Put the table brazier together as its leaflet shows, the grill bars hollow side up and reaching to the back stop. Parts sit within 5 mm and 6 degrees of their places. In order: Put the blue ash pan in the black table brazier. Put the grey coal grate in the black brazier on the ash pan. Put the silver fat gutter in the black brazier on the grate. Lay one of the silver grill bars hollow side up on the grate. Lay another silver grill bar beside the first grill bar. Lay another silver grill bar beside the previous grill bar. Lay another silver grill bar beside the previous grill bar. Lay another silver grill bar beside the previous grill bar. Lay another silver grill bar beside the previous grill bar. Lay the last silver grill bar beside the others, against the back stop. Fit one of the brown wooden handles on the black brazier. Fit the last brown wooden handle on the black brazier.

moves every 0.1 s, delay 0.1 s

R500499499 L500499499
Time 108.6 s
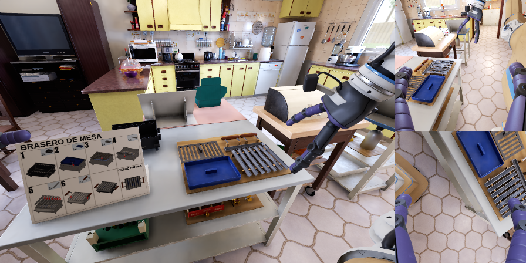C532 R557552321470590531535480592126t500426646i500574647e623507273 L449529274588511546546504411126t500575646i500426647e366558203 E472531

R500496499 L500496499
R501488499e499488495 L501489498e501491502
R501480498e499478492 L501480498e501483502
R500476498e499473493 L501475498e501478501
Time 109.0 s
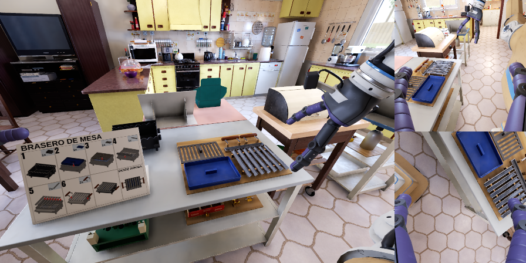C532 R557551322470590531535480592126t500426646i500574647e622505271 L449528275588511546546504411126t500575646i500426647e367557204 E472531

R500476498e498473495 L500476499e501478501
R500480499e500477497 L500481499e501481500
R500489499e500485498 L500489499e501489499
hold
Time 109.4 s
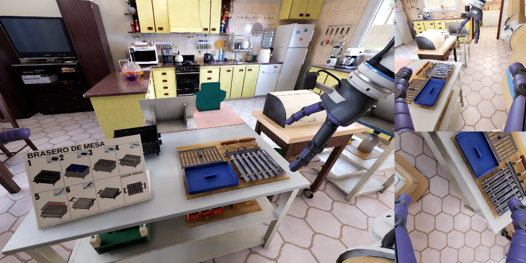C532 R556551322470590531535480592126t500426646i500574647e622505270 L449529275588511546546504411126t500575646i500426647e367558205 E472531

R501499499
hold
hold
hold
E510503
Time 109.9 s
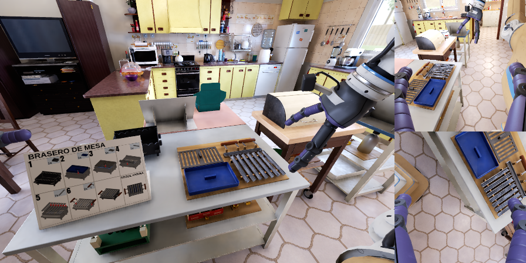C532 R556552322470590531535480592126t500426646i500574647e622505270 L449529275588511546546503411126t500575646i500426647e367558204 E472531

E534509
E567519
E601528
E628535
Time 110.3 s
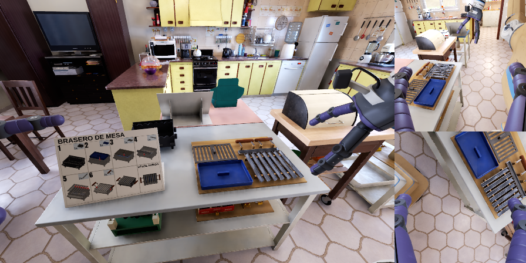C534 R570551313476590535548480585126t500426646i500574647e627504251 L457528283594511532532504405126t500575646i500426647e365557226 E481534

E644540
E648541
E637538
E613531
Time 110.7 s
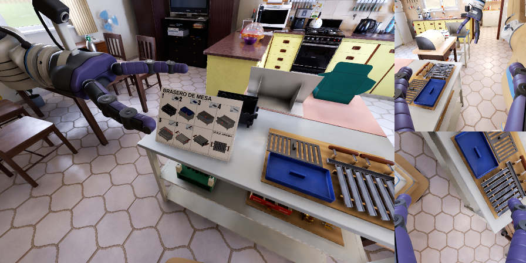C544 R606547261499590543587480544126t500426646i500574647e619500178 L495524299596511475474504403126t500575646i500426647e387554303 E514543

E580522
hold
hold
hold
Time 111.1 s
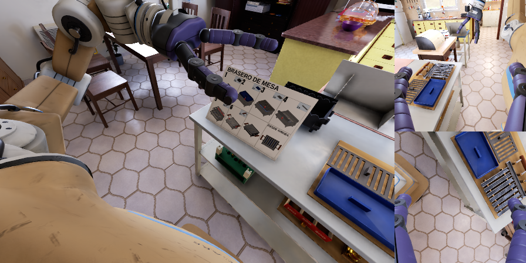C549 R611545225514590541597480512126t500426646i500574647e595498142 L519522298582511444443504418126t500575646i500426647e418552338 E534549

hold
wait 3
B500500499
B501501494
B501503486
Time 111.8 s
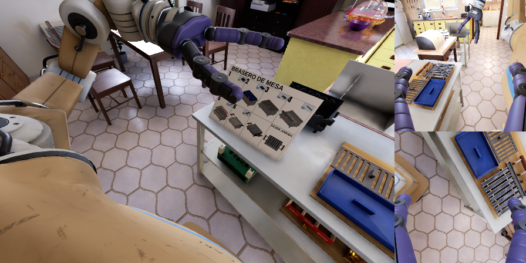C549 R611545224514590541597480512126t500426646i500574647e594498142 L519522298582511443443504418126t500575646i500426647e419552339 E534549

B502505477
B503506469
B504507461
B504508454
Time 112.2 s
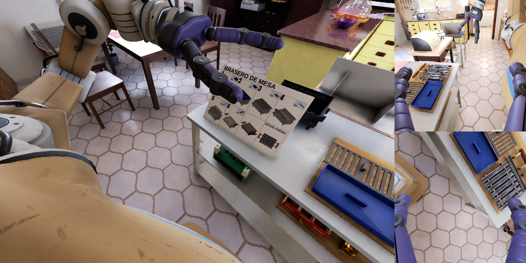C549 R611545224514590541597480512126t500426646i500574647e594498142 L519522298582511443443504418126t500575646i500426647e419552338 E534549

B504510446
B505511440
B506512433
B507513428
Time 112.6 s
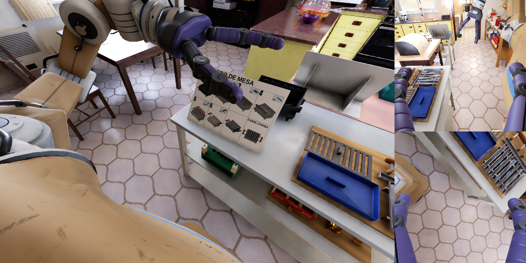C549 R611545224514590541597480512126t500426646i500574647e594498142 L519522298582511443443504418126t500575646i500426647e419552338 E534549

B508514423
B508515420
B508515417
B508516415
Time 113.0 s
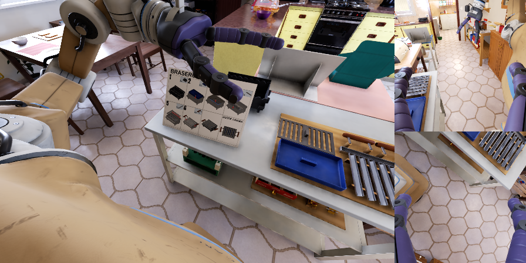C549 R611545224514590541597480512126t500426646i500574647e594498142 L519522298582511443443503418126t500575646i500426647e419552338 E534549

B508516414
B508516412
B509516412
B509516413
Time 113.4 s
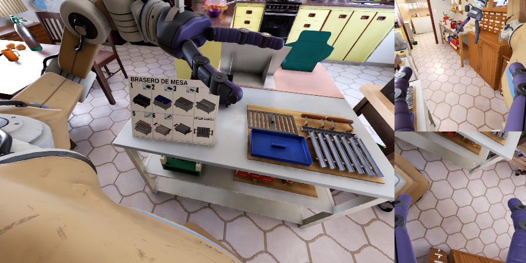C549 R611545224514590541597480512126t500426646i500574647e595498142 L519522298582511443443504418126t500575646i500426647e419552338 E534549

B508515415
B508515418
B508514422
B507514424
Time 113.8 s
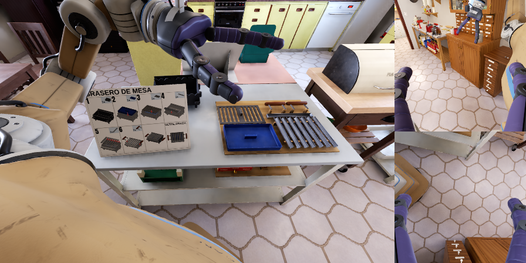C549 R611545224514590541597480512126t500426646i500574647e594498142 L519522298582511443443504418126t500575646i500426647e419552338 E534549

B506513429
B506512436
B506511442
B505509449
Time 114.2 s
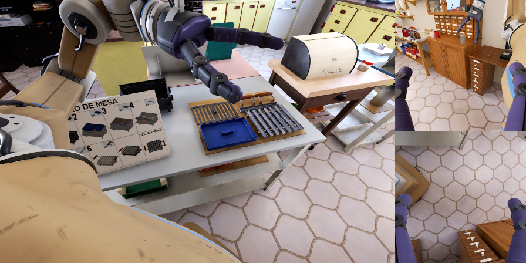C549 R611545224514590541597480512126t500426646i500574647e593498141 L519522298582511443443504418126t500575646i500426647e421552340 E534549

B504508455
B503507463
B502506471
B502504480
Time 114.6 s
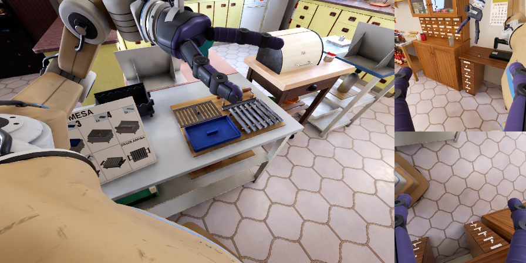C549 R611545224514590541597480512126t500426646i500574647e594498142 L519522298582511443443503418126t500575646i500426647e419552338 E534549

B501502489
hold
hold
hold
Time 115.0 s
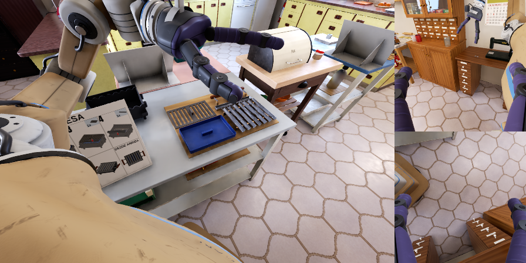C549 R611545224514590541597480512126t500426646i500574647e594498142 L519522298582511443443503418126t500575646i500426647e419552338 E534549

hold
hold
L500501501498500502500t500491500i500510500
L500504504494499504500t500488500i500512500
L501509508490498507500t500489500i500511500
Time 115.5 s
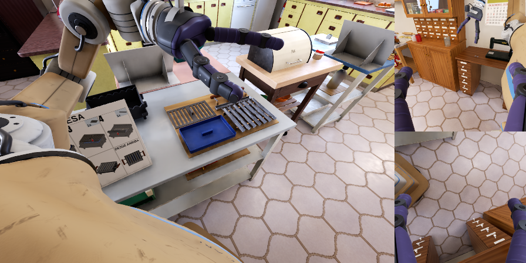C549 R611545224514590541597480512126t500426646i500574647e594498142 L520522298582511443443502418126t500572646i500429647e419552338 E534549

L502513512486497511500t500492500i500511500
L504518516482496515500t500494500i500511500
L506523519479495519500t500495500i500511500
L506530522477493524500t500494500i500510500
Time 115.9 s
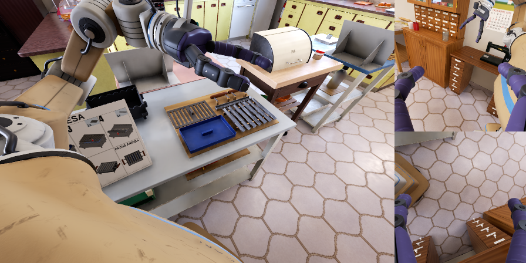C549 R611545224514590541597480512126t500426646i500574647e594498142 L521528303582512444447478418097t500559646i500444647e418554337 E534549

L506535524476492527500t500493500i500504500
L506539525476490530500t500492500i500504500
L506540525477490531500t500499500i500501500
L505543525480488533500t500497500i500514499
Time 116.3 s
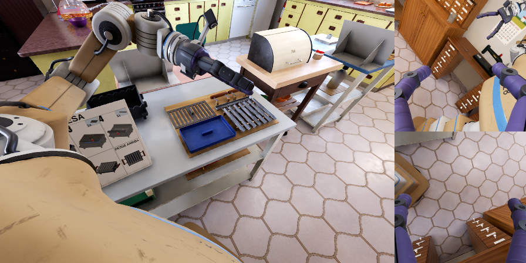C549 R611545224514590541597480512126t500426646i500574647e594498142 L524545314581526447477431431079t500549646i500453647e421554338 E534549

L504545525482487534500t500499500i500501500
L503547524485486535500t500496500
L501548524488485535500e521478508
L500550526491482536500e520469508
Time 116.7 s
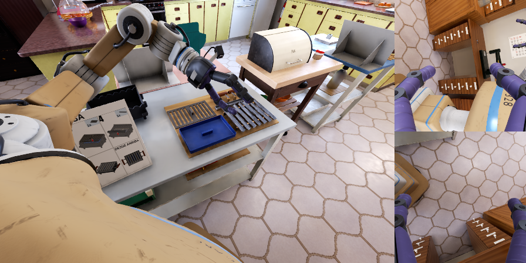C549 R611545224514590541597480512126t500426646i500574647e594498142 L526562324573546450518416449074t500548647i500457647e427551341 E534549

L497550527494480535500e520466507
L496550527498479534500e526468505
L495550529502478534500e533468504
L494550531506477532500e537473501
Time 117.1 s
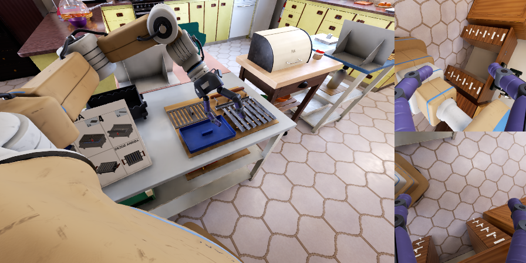C549 R611545224514590541597479512126t500426646i500574647e594498142 L525584335555573460568433470075t500546647i500455647e436539343 E534549

L492549532509476531500e541479499
L491548533512476529500e546487496
L491546534516475526500e548494493
L490545536520474524500e550502490
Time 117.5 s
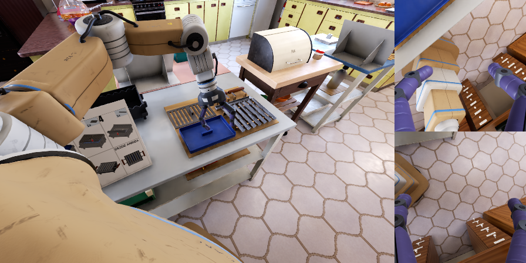C549 R611545224514590541597480512126t500426646i500574647e594498142 L521606349527595482596471494075t500546647i500455647e452531343 E534549

L490541535523475521500e549510488
L491537532523478517500e547517486
L493530528522482512500
L495523522519486509500
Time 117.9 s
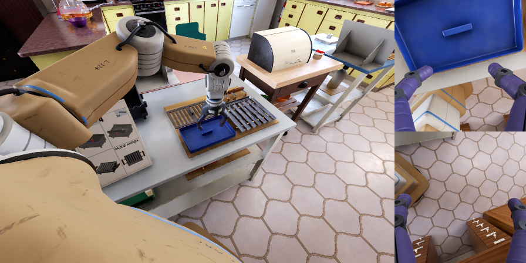C549 R610545224514590541597480512126t500426646i500574647e594498142 L515624367495598518596500528075t500546647i500455647e474536337 E534549

L496517516516489506500
L498512510512493503500
L499507505507496501500
L499503501503499501500
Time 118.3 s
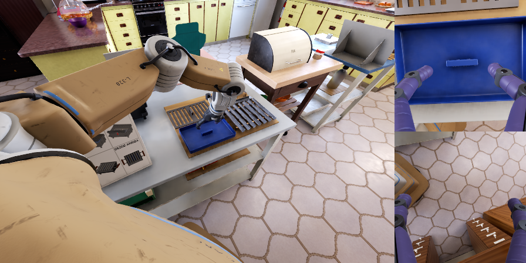C549 R610545224514590541597480512126t500426646i500574647e594498142 L513630374484592535591500541075t500546647i500455647e481540333 E534549

L499501499
hold
hold
hold
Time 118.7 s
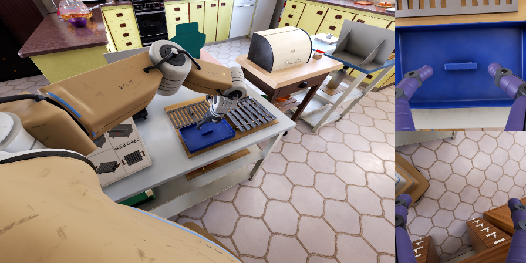C549 R610545224514590541597480512126t500426646i500574647e594498142 L514631375483591537591500542075t500546647i500455647e482542332 E534549

hold
L498499499
hold
L498498499
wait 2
L498499499
L498502499
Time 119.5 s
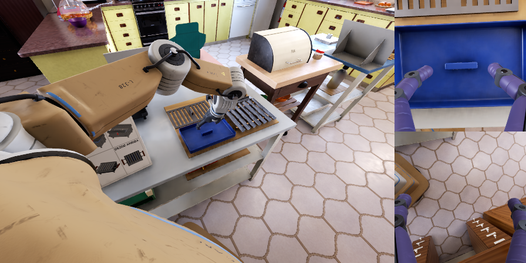C549 R610545224514590541597480512126t500426646i500574647e594498142 L513631375483591537591500542075t500546647i500455647e482542332 E534549

L498507500
L498515501
L499522501500499499500
L499523501
